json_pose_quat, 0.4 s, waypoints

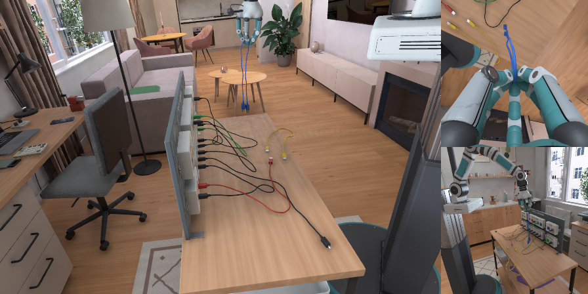R 619 -67 1242, 13 -4 -99, 15 -99 6, 2, tips 0 -9 145, 9 -3 145, 5 8 145, -5 7 146, -9 -3 146. Base. Camera 146 1029 1410, 45 -75 -48, -88 -47 -9
{"arm": {"position": [0.619, -0.067, 1.242], "rotation": [0.025, 0.995, 0.077, 0.061], "gripper": 0.002, "thumb": [0.000, -0.009, 0.145], "index": [0.009, -0.003, 0.145], "middle": [0.005, 0.008, 0.145], "ring": [-0.005, 0.007, 0.146], "little": [-0.009, -0.003, 0.146]}, "base": [0.000, 0.000, 0.000]}

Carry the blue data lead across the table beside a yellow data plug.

{"arm": {"position": [0.727, -0.164, 1.178], "rotation": [0.027, 0.995, 0.077, 0.063], "gripper": 0.000, "thumb": [0.000, 0.000, 0.140], "index": [-0.004, 0.002, 0.137], "middle": [-0.002, -0.002, 0.137], "ring": [0.003, -0.004, 0.136], "little": [0.005, 0.001, 0.137]}}
